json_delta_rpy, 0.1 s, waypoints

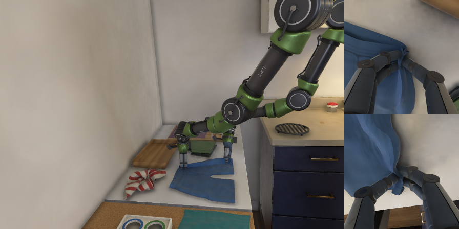R 508 -29 22, 6 4 -100, 45 -89 -1, 0, tips 0 -11 144, 12 1 146, -12 3 145. L 660 159 19, 5 2 -100, 72 -70 2, 0, tips 0 8 146, 12 -10 147, -12 -10 146. Base. Camera -167 997 644, 70 -66 -27, -71 -70 -9

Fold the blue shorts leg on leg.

{"right": {"position": {"x": -0.4, "y": -0.2, "z": 16.3}, "rotation": {"roll": -0.5, "pitch": 0.3, "yaw": 0.2}, "thumb": {"thumb_x": 0.0, "thumb_y": 26.9, "thumb_z": -15.9}, "index": {"index_x": 0.0, "index_y": -23.8, "index_z": -14.0}, "middle": {"middle_x": 0.0, "middle_y": -21.3, "middle_z": -12.4}}, "left": {"position": {"x": -1.3, "y": 1.3, "z": 9.1}, "rotation": {"roll": -0.5, "pitch": -0.2, "yaw": -0.5}, "thumb": {"thumb_x": 0.0, "thumb_y": -32.5, "thumb_z": -21.5}, "index": {"index_x": 0.0, "index_y": 25.8, "index_z": -12.7}, "middle": {"middle_x": 0.0, "middle_y": 23.6, "middle_z": -11.7}}, "base": {"forward": 0.2, "left": -0.2, "turn_left": 0.0}}
